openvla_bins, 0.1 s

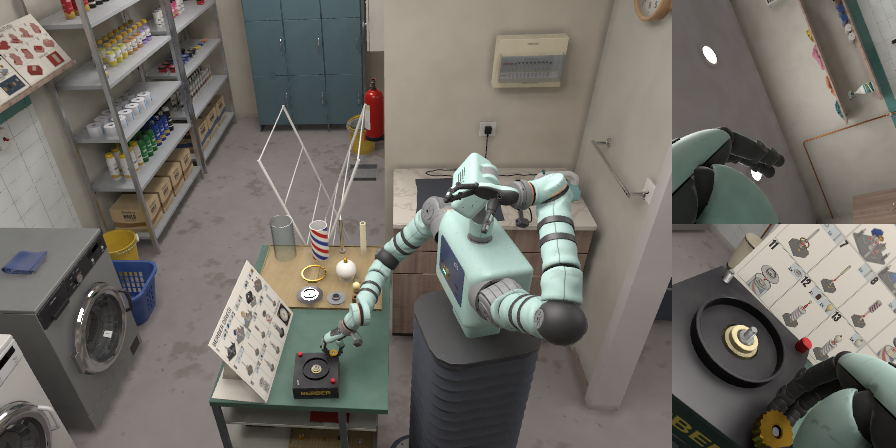R -8 446 1825, 7 82 56, -99 -2 14, 23, tips 12 21 104, 20 57 105, 5 57 104. L 273 -22 1107, -69 59 -41, 71 66 -24, 81, tips 13 10 103, 18 -89 104, 3 -90 105. Base. Camera 2340, -6 -82 -57

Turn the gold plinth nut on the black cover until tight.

128 128 128 130 159 150 27 128 128 128 128 128 128 128 128 128 128 128 128 128 128 128 255 128 128 128 128 128 128 128 128 128 128 128 128
